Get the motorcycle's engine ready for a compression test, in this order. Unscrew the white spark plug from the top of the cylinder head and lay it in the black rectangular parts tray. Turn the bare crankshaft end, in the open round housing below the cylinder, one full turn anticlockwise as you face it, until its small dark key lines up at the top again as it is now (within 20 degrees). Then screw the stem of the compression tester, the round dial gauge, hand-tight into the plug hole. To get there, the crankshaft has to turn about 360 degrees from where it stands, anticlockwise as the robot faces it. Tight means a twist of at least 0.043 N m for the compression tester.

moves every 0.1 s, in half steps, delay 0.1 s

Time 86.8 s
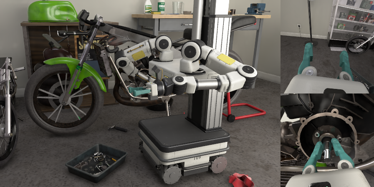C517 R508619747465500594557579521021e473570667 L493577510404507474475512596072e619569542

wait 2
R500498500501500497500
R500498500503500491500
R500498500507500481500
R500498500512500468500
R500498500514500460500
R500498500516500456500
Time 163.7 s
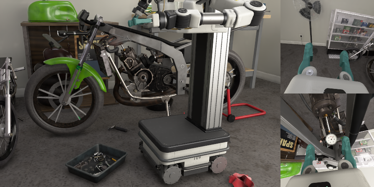C517 R486520760448585492525506403072e491439698 L493510510404507474475512596072e619501542

hold
hold
hold
hold
hold
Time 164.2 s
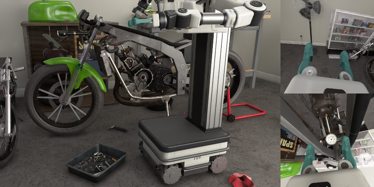C517 R486520760448585492525506403072e491439698 L493510510404507474475512596072e619501542

done
